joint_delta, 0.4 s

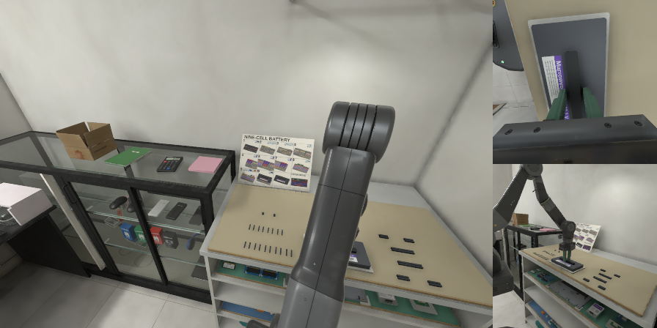R joints 5 41 97 0 43 -105, 504 -103 903, 0 0 -100, 98 17 0, 28. Torso joints 486. Base. Camera -85 34 1552, 80 33 -50, 38 -93 0

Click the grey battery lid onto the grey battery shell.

R501473492500537499540 B500500500
